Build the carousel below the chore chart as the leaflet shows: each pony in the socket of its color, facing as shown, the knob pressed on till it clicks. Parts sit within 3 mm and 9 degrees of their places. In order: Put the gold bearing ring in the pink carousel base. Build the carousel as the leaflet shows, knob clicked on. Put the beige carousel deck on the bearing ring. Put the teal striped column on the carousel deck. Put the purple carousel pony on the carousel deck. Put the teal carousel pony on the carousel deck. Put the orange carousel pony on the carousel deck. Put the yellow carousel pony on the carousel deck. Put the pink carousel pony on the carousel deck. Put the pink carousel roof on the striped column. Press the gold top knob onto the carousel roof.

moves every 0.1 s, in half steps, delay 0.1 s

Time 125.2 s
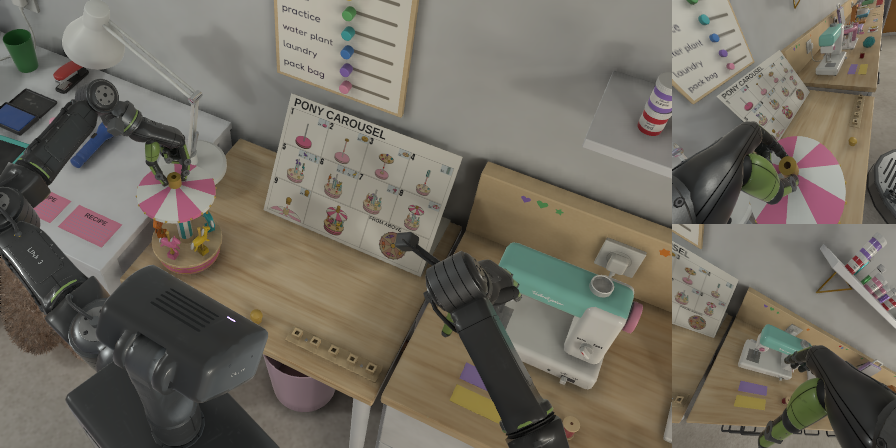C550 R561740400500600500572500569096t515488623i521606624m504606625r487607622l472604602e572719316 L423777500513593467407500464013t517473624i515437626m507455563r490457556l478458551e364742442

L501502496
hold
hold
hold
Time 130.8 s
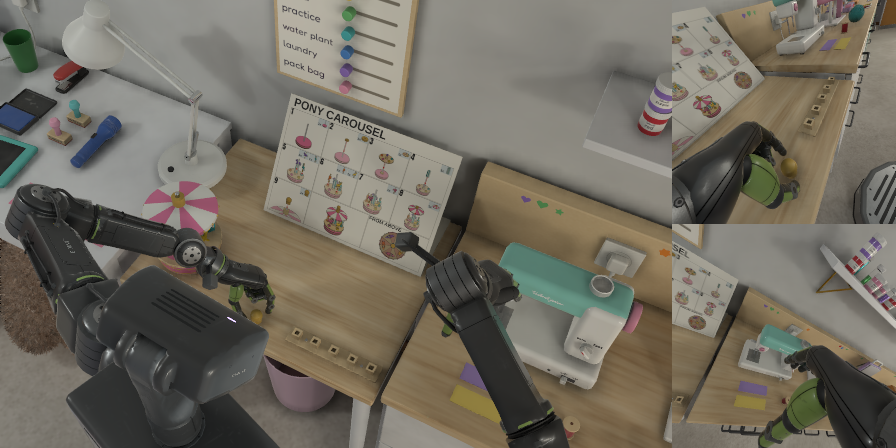C550 R561740400500600500572500569096t515488623i521606624m504606625r487607622l472604602e571719316 L465833453513593467407500464025t516481624i515425626m507457574r490460566l478461559e374748449

hold
Li500506500
Lt500496500i500506500
Lt500496500i500506500
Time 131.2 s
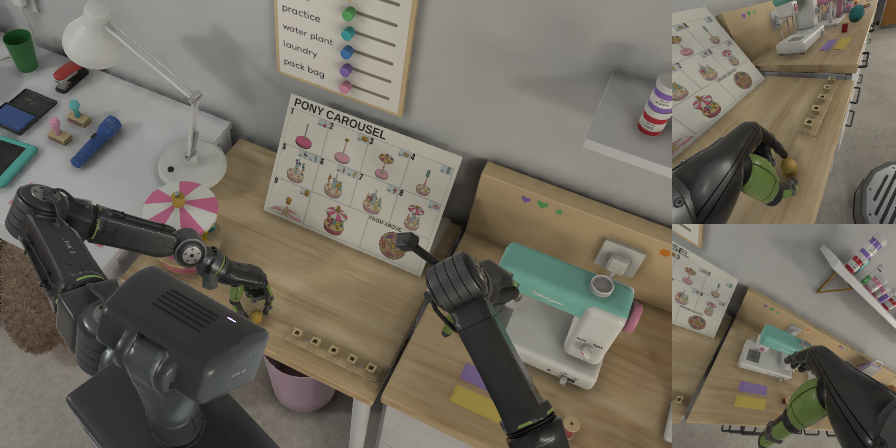C550 R561740400500600500572500569096t515488623i521606624m504606625r487607622l472604602e571719316 L465833453513593467407500464017t515476624i515431626m507457574r490460566l478461559e374748449

Li500506500
Lt500496500i500507500
Lt500498500i500504499
Lt501494498i501508497m500500498r500500498l501499499
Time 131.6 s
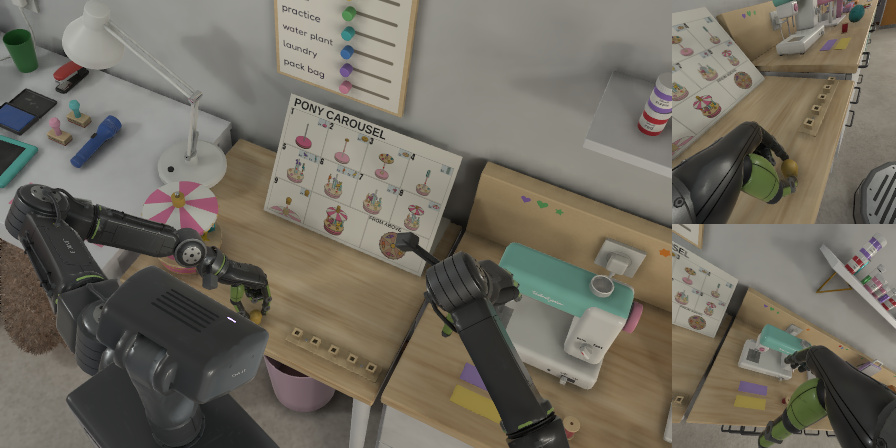C550 R561740400500600500572500569096t515488623i521606624m504606625r487607622l472604602e571719316 L465833453513593467407500464013t515474625i515436626m507457574r490460566l478461559e374748449

Lt501491498i502509497m500500497r500500497l501500497
hold
Lt501489498i501509498m500500497r500500497l501500497
Lm500500497r500500497l501499497
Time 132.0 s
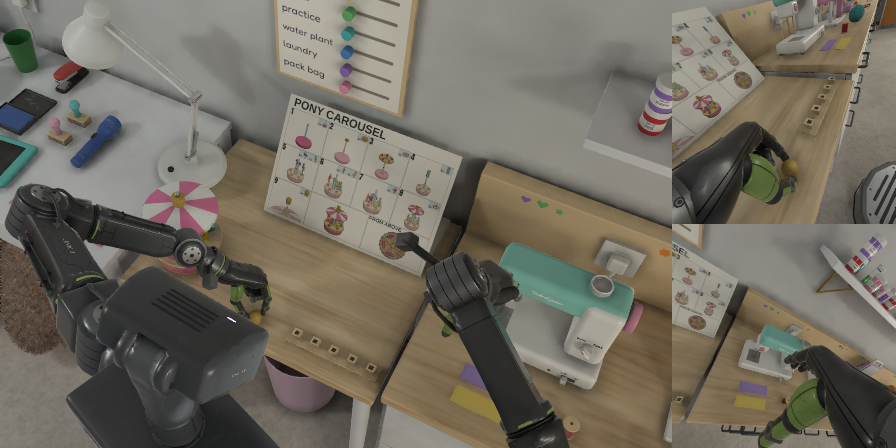C550 R561740400500600500572500569096t515488623i521606624m504606625r487607622l472604602e571719316 L465833453513593467407500464012t515473624i516437626m507457572r490460564l479461557e374748449

Lm500500497
L501494498t501491498m500500497r500500497l500500498
L501480498m500500497l500500498
L498460501
